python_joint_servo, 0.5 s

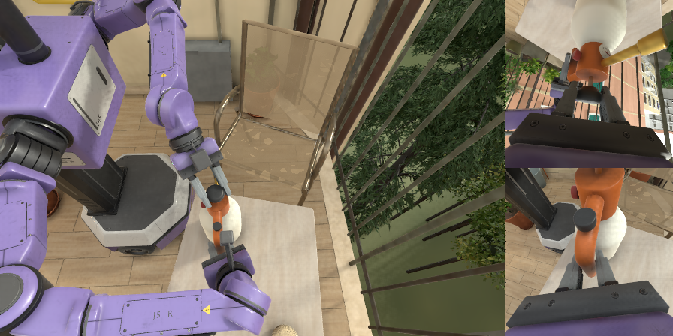R joints 119 70 48 78 105 117 -151, 460 -387 730, -27 65 -71, 92 38 0, 26. L joints 117 -13 79 75 -74 -50 52, 459 -302 835, 38 -60 -71, 85 53 0, 40. Torso joints 481. Camera 517 -534 1356, 4 50 -86, 100 -4 3
right.servo_j([2.080, 1.216, 0.843, 1.353, 1.836, 2.046, -2.640])
right.gripper.move(0.026)
left.servo_j([2.046, -0.234, 1.380, 1.308, -1.283, -0.865, 0.914])
left.gripper.move(0.040)
torso.move(0.481)

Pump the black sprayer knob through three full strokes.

right.servo_j([2.081, 1.217, 0.844, 1.357, 1.837, 2.043, -2.634])
right.gripper.move(0.056)
left.servo_j([2.048, -0.240, 1.372, 1.306, -1.289, -0.860, 0.929])
left.gripper.move(0.070)
